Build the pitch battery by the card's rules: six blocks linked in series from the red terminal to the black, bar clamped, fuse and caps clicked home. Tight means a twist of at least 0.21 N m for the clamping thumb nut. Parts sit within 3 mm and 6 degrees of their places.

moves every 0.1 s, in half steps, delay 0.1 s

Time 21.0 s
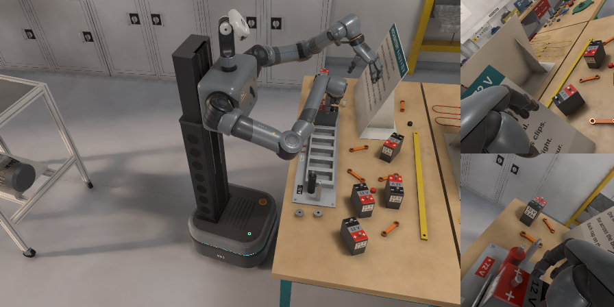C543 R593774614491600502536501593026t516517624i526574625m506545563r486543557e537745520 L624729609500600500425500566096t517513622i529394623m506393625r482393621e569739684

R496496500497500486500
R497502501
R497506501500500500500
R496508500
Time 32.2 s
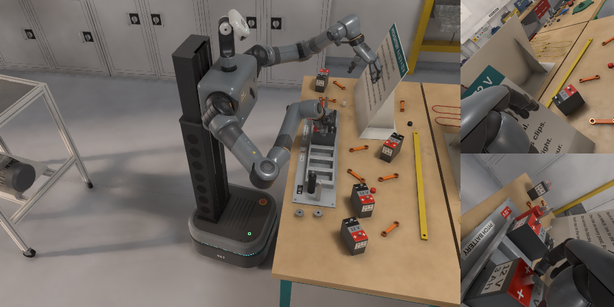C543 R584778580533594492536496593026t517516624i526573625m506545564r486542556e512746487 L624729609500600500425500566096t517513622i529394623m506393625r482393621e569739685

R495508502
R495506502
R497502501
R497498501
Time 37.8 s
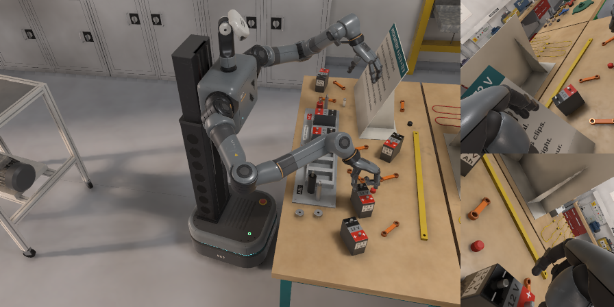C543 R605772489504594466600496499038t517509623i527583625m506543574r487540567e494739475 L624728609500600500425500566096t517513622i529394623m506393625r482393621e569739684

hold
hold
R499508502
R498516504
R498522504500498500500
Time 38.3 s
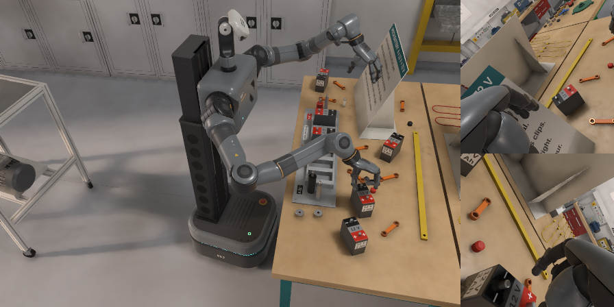C543 R606774489504594466600496500038t517509623i527583625m506543574r487540567e495739475 L624728609500600500425500566096t517513622i529394623m506393625r482393621e569739684

R499524502
R499528502
R499528502
R500524500
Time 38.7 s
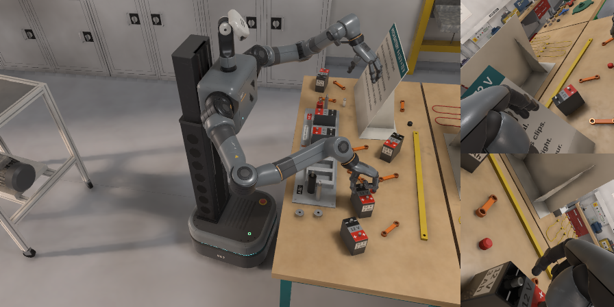C543 R605779490504594466600496500038t517509623i527583625m506543574r487540567e494741476 L624728609500600500425500566096t517513622i529394623m506393625r482393621e569739684

R500520500
R500512500
hold
hold
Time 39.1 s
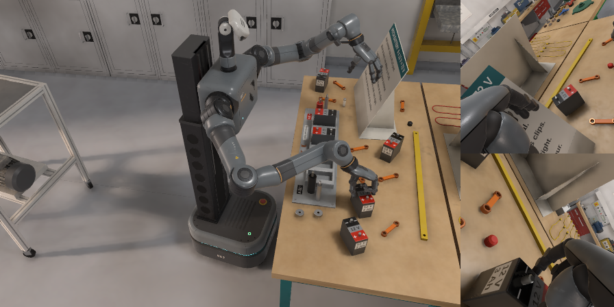C543 R605783490504594466600496500038t517509623i527583625m506543574r487540567e494743476 L624728609500600500425500566096t517513622i529394623m506393625r482393621e569739684

hold
R500502500t500505500i499495500
Rt500511500i499489500
Ri499488500
Rt500504500i499488500
R500500500i500494499
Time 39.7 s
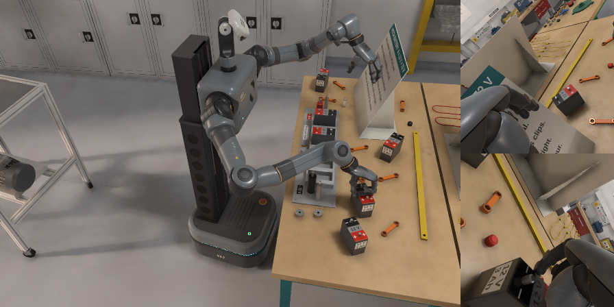C543 R606783490504594466600496500028t516515624i526575626m506543574r487540567e494743476 L624728609500600500425500566096t517513622i529394623m506393625r482393621e569739684

Rt502516497i499483495m500500498r500500498
Rt503529493i498473490m500500497r500500497
R497496501t503532492i497470489m500500497r500500497
R497480501t503534491i497468488m500500497r500500497
R498460504500498500500t504533491m500500497r500500497
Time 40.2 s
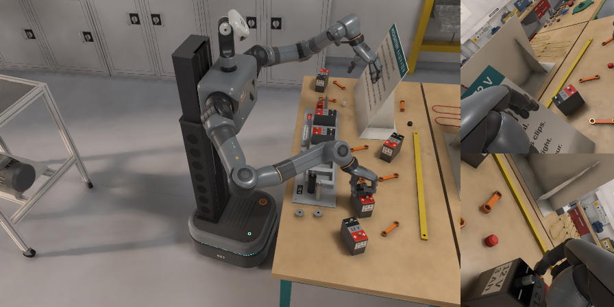C543 R605783490504594466600496500026t516516623i526573625m506543572r487540564e494743476 L624729609500600500425500566096t517513622i529394623m506393625r482393621e569739685

R493442521501490498500m500500497r500500497
R484436546501480498500m500500497r500500497
R472438573500466500500
R466444592500456500500t506533491m500500497r500501497e485472489
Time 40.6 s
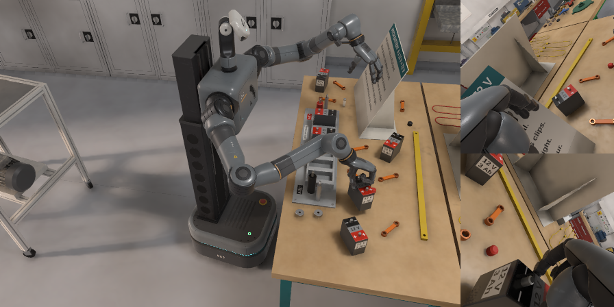C543 R603774496507594468599496511025t514516623i526573625m506544567r487541560e493740475 L624729609500600500425500566096t517513622i529394623m506393625r482393621e569739684

R461456599500454500500e484478491
R460466601500452500500e490482493
R460472602500450500500t506533491m500501498r500501499e497488497
R461474603502450501500e503486497
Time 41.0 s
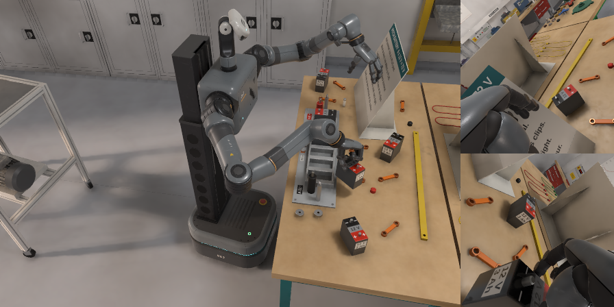C543 R597767514517594471592496540025t515516623i526573625m506544565r487541557e490736473 L624729609500600500425500566096t517513622i529394623m506393625r482393621e569739685

R461478603502450501500
R459482604502450501500
R459486604502450501500
R461492603500452500500
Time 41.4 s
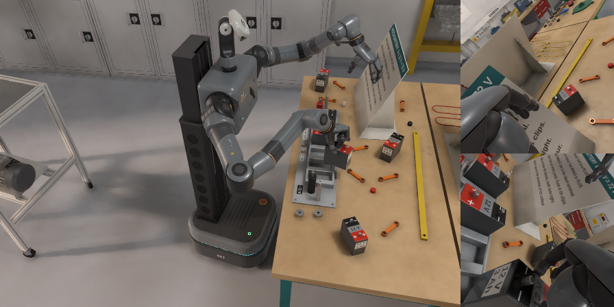C543 R588764539527594481568496574026t515516623i526573625m506545563r486542557e491735473 L624729609500600500425500566096t517513622i529394623m506393625r482393621e569739684

R463502600500452500500
R464512591502454501500
R473522567502466501500
R482526540502480501500t507533491
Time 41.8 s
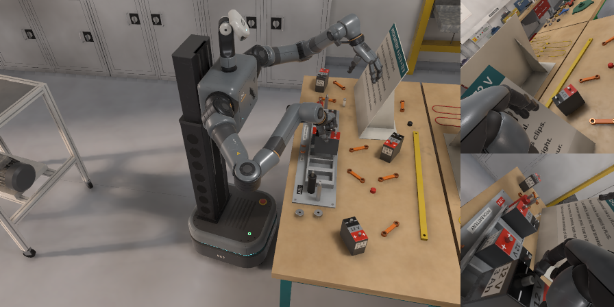C543 R581766559532594491539496592026t515516623i526573625m506545563r486542557e497737476 L624729609500600500425500566096t517513622i529394623m506393625r482393621e569739684

R490516518
R496502505500498500500
hold
hold
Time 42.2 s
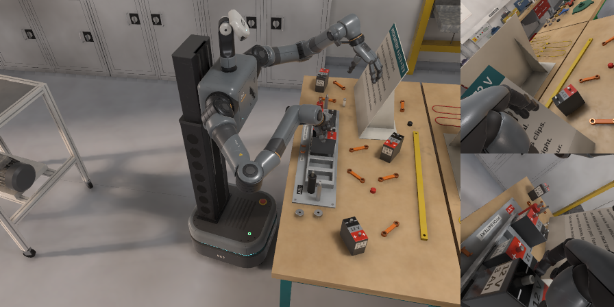C543 R580770562532594493533496594026t517516624i526573625m506545563r486542557e499740477 L624729609500600500425500566096t517513622i529394623m506393625r482393621e569739684

hold
hold
hold
R496492500
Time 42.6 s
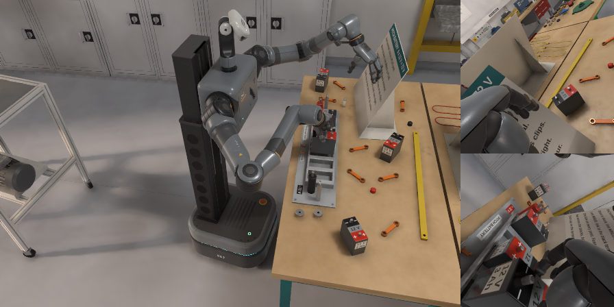C543 R580770562532594493534496594026t517516624i526573625m506545563r486542557e499740477 L624729609500600500425500566096t517513622i529394623m506393625r482393621e569739684

hold
hold
hold
R502496501502500510500
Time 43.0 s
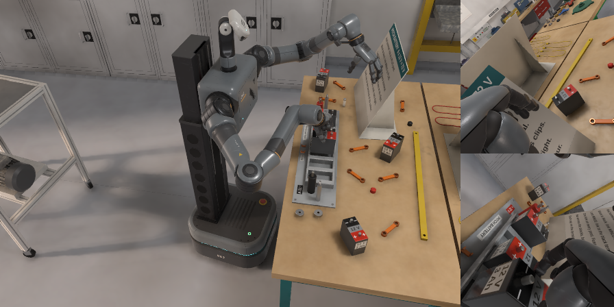C543 R579770562532594493534496594026t517516624i526573625m506545563r486542557e499740477 L624729609500600500425500566096t517513622i529394623m506393625r482393621e569739684

R506498501503502519500
R506500501505502519500
R502502501504500515500
R500504500
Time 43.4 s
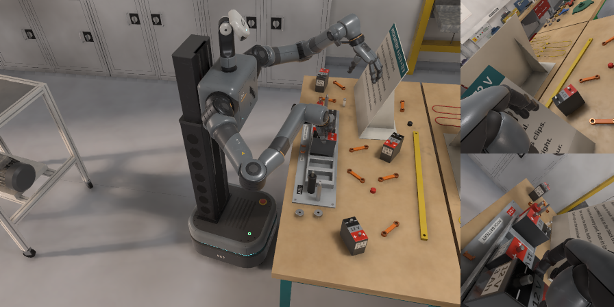C543 R580772562521598495535497594026t517516624i526573625m506545563r486542557e502739478 L624729609500600500425500566096t517513622i529394623m506393625r482393621e569739684

R497502501
R497502501
R497500501497500497500
R496498500497500488500
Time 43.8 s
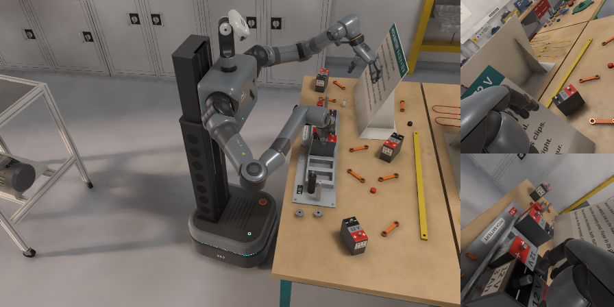C543 R580774562520598496534497594026t517516624i526573625m506545563r486542557e502740479 L624729609500600500425500566096t517513622i529394623m506393625r482393621e569739684

R493496501495500481500
R493496501495500481500
R495498502498500484500t504534491
R496502500499500493500
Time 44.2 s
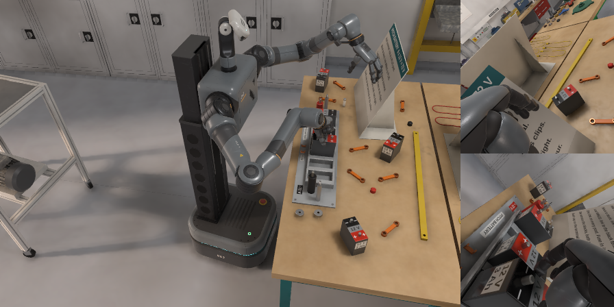C543 R580775562532595493534496594026t517516624i526573625m506545563r486542557e499742478 L624729609500600500425500566096t517513622i529394623m506393625r482393621e569739684

R495504502499500502500
R495508502
R495510502
R493510501
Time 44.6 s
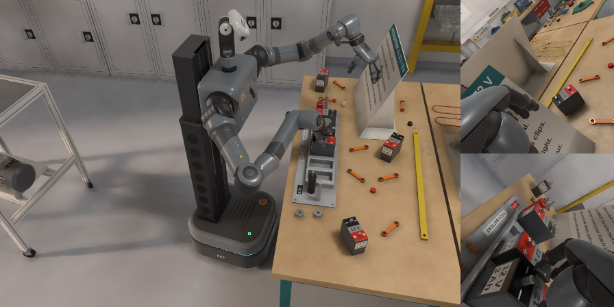C543 R580777563532594493534496594026t516516624i526573625m506545563r486542557e498743478 L624729609500600500425500566096t517513622i529394623m506393625r482393621e569739684

R493508501
R495506502
R496502500
hold
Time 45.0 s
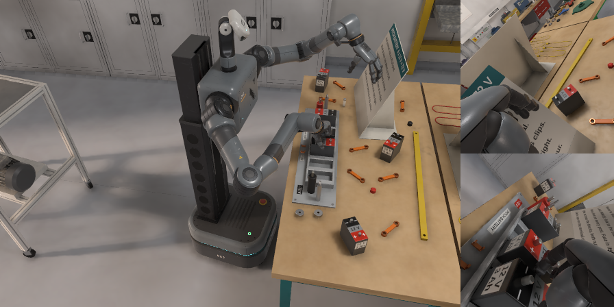C543 R579781563532594493534496594026t516516624i526573625m506545563r486542557e497745478 L624729609500600500425500566096t517513622i529394623m506393625r482393621e569739684

hold
R498502499t502517497i498483496
R498500499t500499500i500499500
R498498499500500500500i500501500
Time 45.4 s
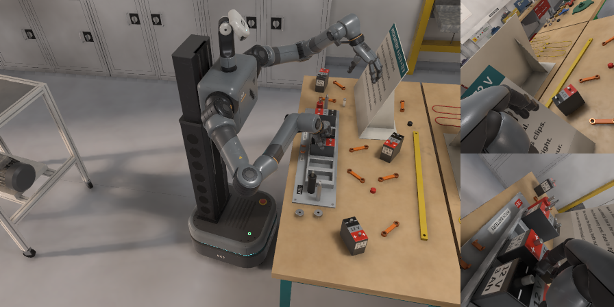C543 R579781563533594493534495594027t516516624i526574625m506545563r486542557e497745478 L624729609500600500425500566096t517513622i529394623m506393625r482393621e569739684

Rt500498500i500501500
Rt500498500i500501500
Rt500498500i500502500
Rt501494500i501508500m500499504r500499504
Rt501495500i501510500m500499507r500499505
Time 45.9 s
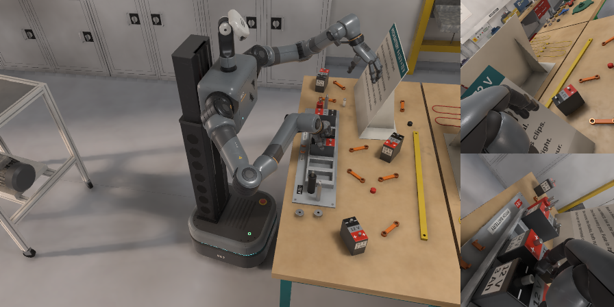C543 R579780563533594493534495594031t516513624i526576625m506545563r486542557e497745478 L624729609500600500425500566096t517513622i529394623m506393625r482393621e569739684

Rt501497500i501511499m500499507r500499505
Ri501510499m500500506r500499505
Rt500501500i501509499m500500505r500499505
hold
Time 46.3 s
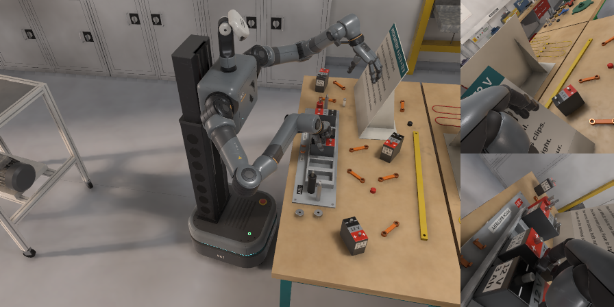C543 R579781562533594493534496594037t517508624i527581625m506543571r487541563e496745478 L624728609500600500425500566096t517513622i529394623m506393625r482393621e569739684

Ri501508500
hold
R499498506
R499498506
R499486506
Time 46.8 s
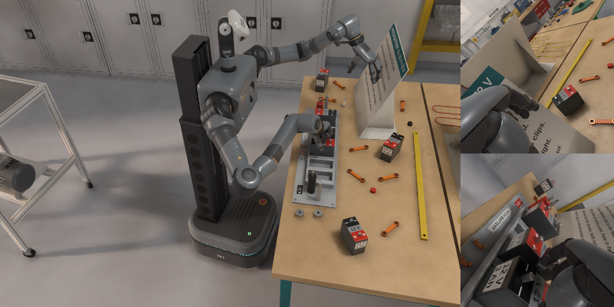C543 R579780562533594493534495594038t517509624i527585625m506543575r487540566e496745478 L624728609500600500425500566096t517513622i529394623m506393625r482393621e569739684

R499464506
R500450491500504500500
R503446462500512500500i500503499
R506454426500520500500i500496500e459454473
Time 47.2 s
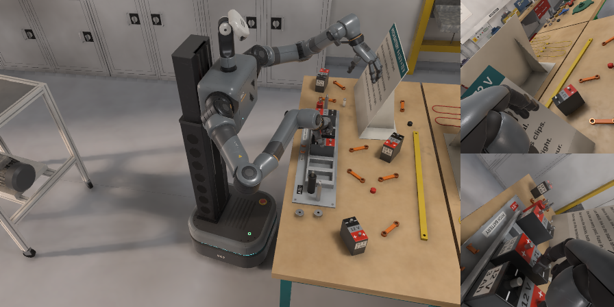C543 R579774562533594492535495594040t517509624i527589625m506543575r487540566e497742477 L624729610500600500425500566096t517513622i529394623m506393625r482393621e569739685

R509466395500528500500i499494500e440454472
R511476376500534500500i499495501 L499498497
R511484370499538502500i500497500
R511490370499538502500
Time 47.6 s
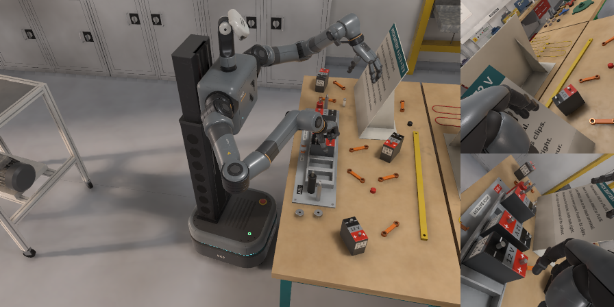C543 R581766541531594486553495585038t517509624i527585625m506543575r487540566e486733472 L624728609500600500425500566096t517513622i529394623m506393625r482393621e569739685

R512494372500536500500
R512498372500536500500
R513500370498536499500
R512502368498538499500
